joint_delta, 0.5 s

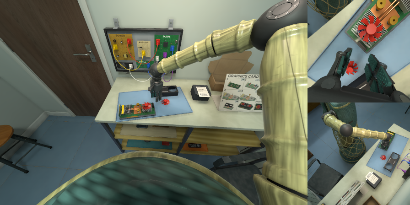R joints 119 2 50 96 -57 -54 110, 685 159 115, -1 0 -100, 62 79 -1, 48. Torso joints 715. Camera 128 21 680, 65 18 -74, 27 -96 0

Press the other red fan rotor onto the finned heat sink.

R466551481455483486387505
